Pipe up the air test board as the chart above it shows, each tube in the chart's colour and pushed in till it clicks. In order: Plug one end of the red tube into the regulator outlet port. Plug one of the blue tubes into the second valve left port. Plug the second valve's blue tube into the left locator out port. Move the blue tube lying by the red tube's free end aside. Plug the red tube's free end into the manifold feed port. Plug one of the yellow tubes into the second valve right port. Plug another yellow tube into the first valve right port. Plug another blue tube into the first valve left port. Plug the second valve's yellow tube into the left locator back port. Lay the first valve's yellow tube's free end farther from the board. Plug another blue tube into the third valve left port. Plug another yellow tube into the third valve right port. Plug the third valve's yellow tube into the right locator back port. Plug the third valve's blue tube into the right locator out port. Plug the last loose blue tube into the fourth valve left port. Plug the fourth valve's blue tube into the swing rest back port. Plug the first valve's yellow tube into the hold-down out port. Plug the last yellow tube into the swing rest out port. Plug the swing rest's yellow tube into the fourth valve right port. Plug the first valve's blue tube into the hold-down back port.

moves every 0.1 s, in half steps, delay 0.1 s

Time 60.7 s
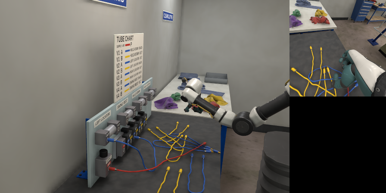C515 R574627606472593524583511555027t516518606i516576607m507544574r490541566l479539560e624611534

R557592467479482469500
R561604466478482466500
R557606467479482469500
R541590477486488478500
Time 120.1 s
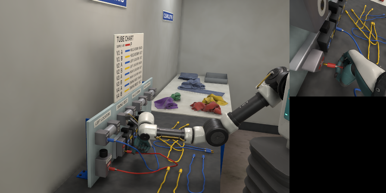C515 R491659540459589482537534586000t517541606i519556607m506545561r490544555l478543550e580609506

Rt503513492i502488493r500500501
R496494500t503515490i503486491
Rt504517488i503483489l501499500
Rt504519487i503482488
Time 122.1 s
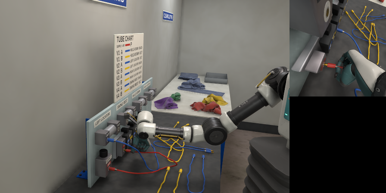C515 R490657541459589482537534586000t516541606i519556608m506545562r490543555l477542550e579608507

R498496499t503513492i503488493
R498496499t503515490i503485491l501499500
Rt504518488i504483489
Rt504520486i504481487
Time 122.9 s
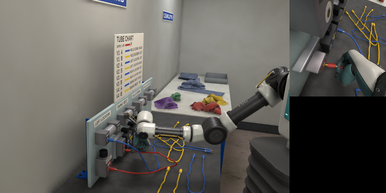C515 R490657541459589483537534586000t517541606i519556607m506545562r490543556l478541550e579608507

R494492493
R486490492
R479488493
R472488498
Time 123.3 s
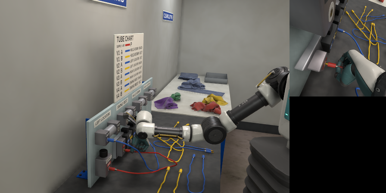C515 R488657540459590482538534586000t516541605i519557607m506545562r490543556l478541550e577606506

R471492500
R471492500
R477496498
R478496499
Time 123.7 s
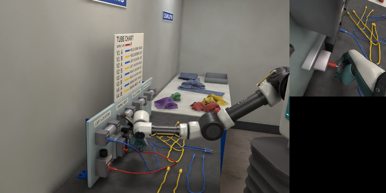C515 R486657540459590483538534586000t516542605i519557607m506545562r490543556l478541550e573602505

R479498502
R479498503
R485496504t505523483
R495492502
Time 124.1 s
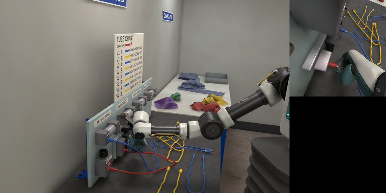C515 R486657540459589483538534586000t516541605i519557607m506545562r490543556l478541550e573602505

R504490500
R512492497
R513492495
hold
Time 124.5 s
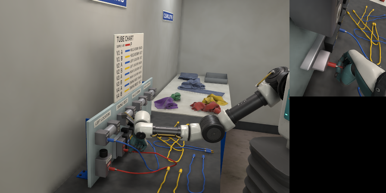C515 R487657540458589483537534586000t517541605i519557607m506545562r490543556l478541550e576606506

Rt505521484i505479485
Rt505522484
Rt505523482i505478484
Rt505522483i505478485
R505496498t504515489i504484490m500499503r500499502l500499501
Rt502501498i501497497m500499506r500498506l501498505
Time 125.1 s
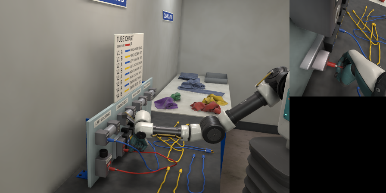C515 R487657540459589482537534586000t517541606i519556607m506545563r490543556l478541550e577606506

R503496499t501490502i499507501m500499509r500499506l501497506
Rt501488503i499509501m500499506r500498508l501499507
R503494499t501487502i499509501m500500503r500499505l500500506
Rt500495499i499504500m500500502l500501505
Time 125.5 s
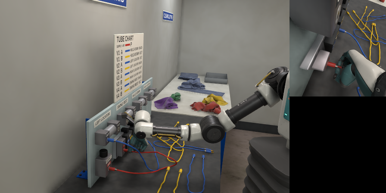C515 R487656540459589482537534586010t518529608i518564608m506544571r490540565l479539558e576606506

R503494499i500501500m500500503r500500501
R503492499t500502499i500499500m500500503
R507484499t500501500
R517474501501502498500l501500500
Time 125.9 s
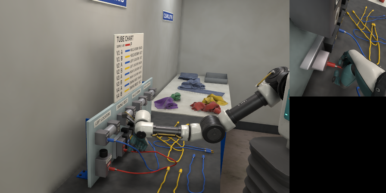C515 R487655540459589482537534586010t518529606i518565608m506544574r490540566l478539561e577606506

R533456510503508499500l500500499
R549446527503514497500
R567456557507524494500
R577478581508532493500
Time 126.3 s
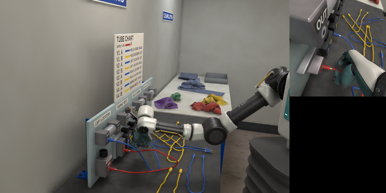C515 R494648544459590487543532584010t518529606i518565608m506544574r490540566l478539560e581610510

R583494597510538492500
R584500600510538492500
R585500598510538492500
R588502597512538492500
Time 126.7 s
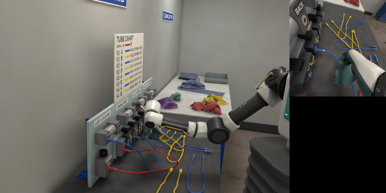C515 R513647566463593505567523570010t518529606i518565608m506544574r490540566l478539560e589612522

R589504595512536492500
R591508594513536491500
R591510594515536491500
R591512590514534493500
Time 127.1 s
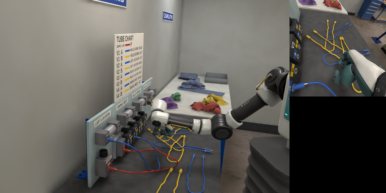C515 R528649584471594520582514555010t518529606i518565608m506544574r490540566l478539560e597612534

R594510589514534493500
R595506585514536493500
R599506582515538491500
R599508573513538491500
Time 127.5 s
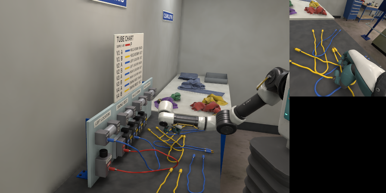C515 R547652602481592535594506535010t518529606i518565608m506544574r490540566l478539560e606610545

R579518553510530492500
R556526532507520494500
R529526513503510497500
R514518504502504501500
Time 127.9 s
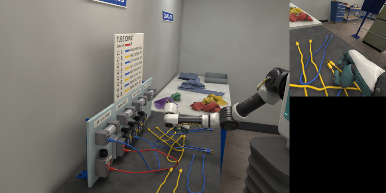C515 R562656613493590543599500517010t518529606i518565608m506544574r490540566l478539560e609608548

R503508497
hold
hold
hold
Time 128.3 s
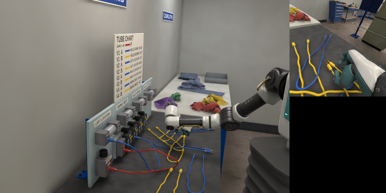C515 R562658613493590543599500516010t518529606i518565608m506544574r490540566l478539560e610609548

hold
hold
hold
R499496497
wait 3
R494510504500508500500
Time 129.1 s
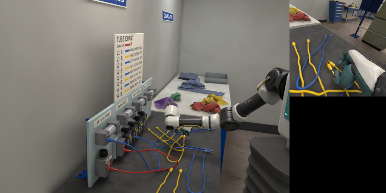C515 R562659613493590543599500516010t518529606i518565608m506544574r490540566l478539560e609609548

R486524511500516500500
R482532510500518500500
R486532507503514499500
R490530502503510499500
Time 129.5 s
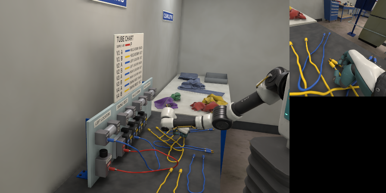C515 R559666616498590544600499505010t518529606i518565608m506544574r490540566l478539560e595604542

R496524500
R500516496499502502500
R504508495e464466492
hold
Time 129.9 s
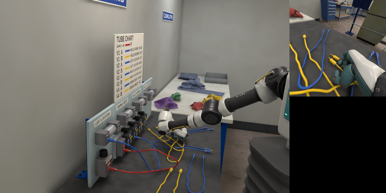C515 R558669616499590544600500503010t518529606i518565607m506544574r490540566l478539560e583596539

R510500498500500500500e507506503
R515500500e533530509
R521498503e543534513
R523498504
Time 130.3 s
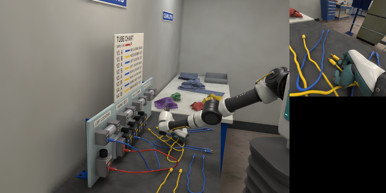C515 R560669616499590544600499503009t518529606i518564607m506544574r490540566l478539560e587599540

R517496501
R510494498i499501502
R502492496
R500492496
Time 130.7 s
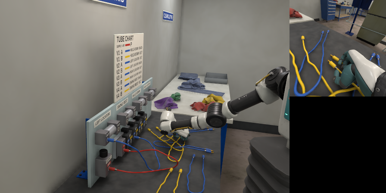C515 R561669617499590544600500503010t518529606i517564608m506544574r490540566l478539560e591602541

R500496496
R502502495
hold
R503500497i500501500
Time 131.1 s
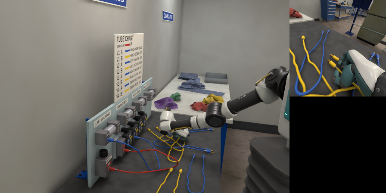C515 R561669617499590544600499503010t518529606i517564608m506544574r490540566l478539560e589601541

R503500497
hold
hold
Ri499501500
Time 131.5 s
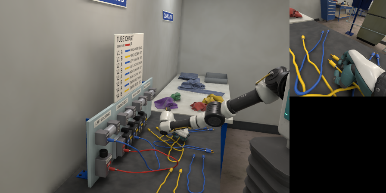C515 R561669617499590544600499503010t518529606i518564608m506544574r490540566l478539560e588601540

hold
hold
R503498499
Rt500505500i500496501
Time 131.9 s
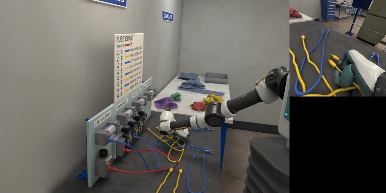C515 R561669617499590544600499503010t518529606i518564607m506544574r490540566l478539560e588600540

R504498500
Ri501496501
Rt500502500i501495500
Ri501495500
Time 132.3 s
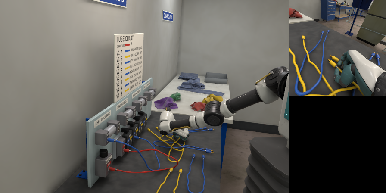C515 R561669617499590544600499503002t518534607i519558608m506544574r490540566l478539560e587600540

Rt500502500i500495500
Rt500503500i500495500
Ri500501500
Rt500504499
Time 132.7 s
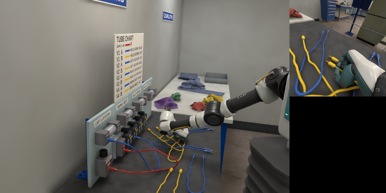C515 R561669617499590544600499503000t518536607i519556608m506544574r490540566l478539560e587600540

Rt500504499
Rt500504499
Rt500504500
Rt500504500
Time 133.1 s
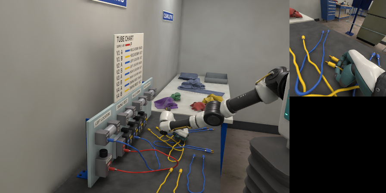C515 R561669617499590544600499503000t518539607i519558608m506544574r490540566l478539560e587600540

Rt500505499
Rt500505499
Rt500505499
Rt501507495i501493497m500500499r500500499l501500499
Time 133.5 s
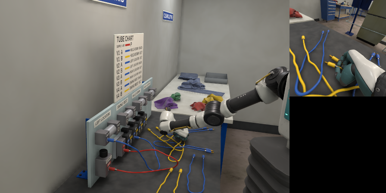C515 R561669617499590544600499503000t517542608i519559608m506544574r490540566l478539560e587600540

Rt503516488i503484490m500500497r500500497l501500497
Rt505524480i505477483
Rt505524480i505477483m500500497r500500497l501500497
R502496496m500500497r500500497l501500497
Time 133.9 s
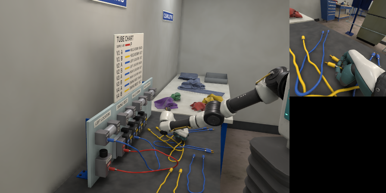C515 R561669617499590544600499503000t517542607i518558608m506544571r490540563l479539557e587600540

R503490497m500500497
R503478499m500500497r500500497l500500498
R504460500m500500497r500501497l500500498
R503450497t505522482i505479485m500500497l500500498
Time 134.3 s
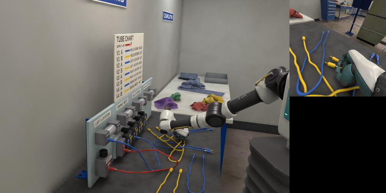C515 R560665617499590544600500503000t517542607i518558608m507544567r490540559l479540554e592602542

R504460495t504518486i504482489m500500497r500501497l500501498
R504474495t503516488i503484490m500500497l500501498
Rt502512491i502488493m500500497r500501498l500501498
Rm500501498
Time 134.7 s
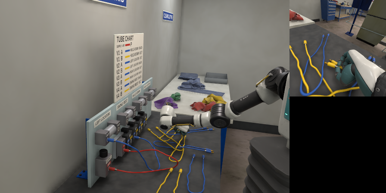C515 R561661617499590544600500503000t517542607i518558608m507544563r490541556l478541551e596604544

Rr499502499l500501499
hold
hold
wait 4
R486494492501488503500
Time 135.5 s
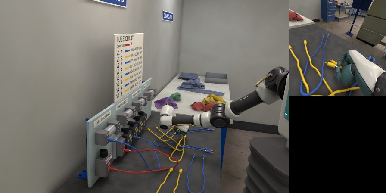C515 R561661617499590544600500503000t517542607i518558608m507545562r490543555l478542551e596604544

R467492485503474508500
R447490476503460512500
R438488472502452514500
R433486468502448516500
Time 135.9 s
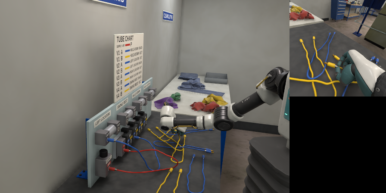C515 R549659613479588542595507531000t517542607i518558608m507545562r490543555l478542551e603609544

R437484465500448515500t503514491i503487493
R439482461499446517500
R444480459497446516500t502513491i502488493
R443478457497446516500t503515489i503486491
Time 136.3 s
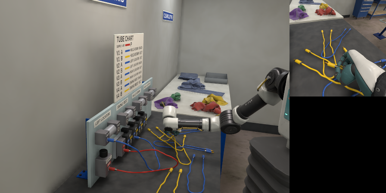C515 R537657606459586531579516559000t517542607i518558608m507545562r490543555l478542551e611612545

R444480455495448515500t503518487i503484490
R443480452493446515500t503517488
R442482449492446514500t503518487
R437484450492448514500t503520485i503481487
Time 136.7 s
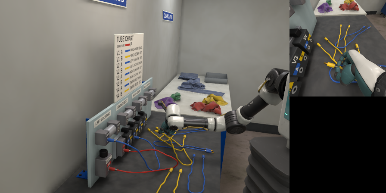C515 R523653595442581506547527584000t518542607i520558608m507545562r490543555l478542551e617612547

R436492453490450513500t504522482i503479485
R437502469491464511500t504524480i504477483
R447512487494478508500t505525479i505477482
R462514496
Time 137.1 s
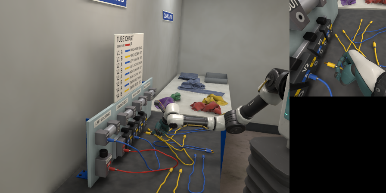C515 R511654589437577489525534591000t517542607i518558608m507545562r490543555l478542551e613612546

R478508499499496502500
R492502499t505524481i505478484
Rt504520485i504481488m500501499r500501499l500501499
Rt503516489i503485491m500501498
